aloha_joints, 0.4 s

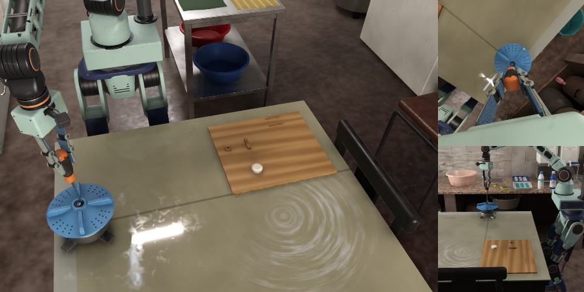R joints 28 46 21 63 -11 73 -64, 631 -162 283, 3 6 -100, 81 -59 -1, 31. Torso joints 405. Base. Camera 1370 12 1009, -68 20 -71, 27 96 2
[0.485, 0.797, 0.362, 1.102, -0.197, 1.267, -1.116, 0.22, 0.405, 0.000, 0.000, 0.000]

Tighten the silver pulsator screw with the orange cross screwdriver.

[0.351, 0.744, 0.138, 1.170, -0.085, 1.176, -0.231, 0.00, 0.405, 0.000, 0.000, 0.000]
